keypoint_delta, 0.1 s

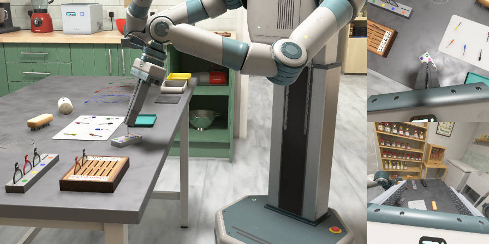R -204 -39 1469, -44 28 -85, -89 -5 45, 128. L -147 329 1149, -36 92 -17, -42 0 91, 4. Camera 393, 0 28 96, 100 0 0

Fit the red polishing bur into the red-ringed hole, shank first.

R500500500500500500500500500 L515500506501500497498500505
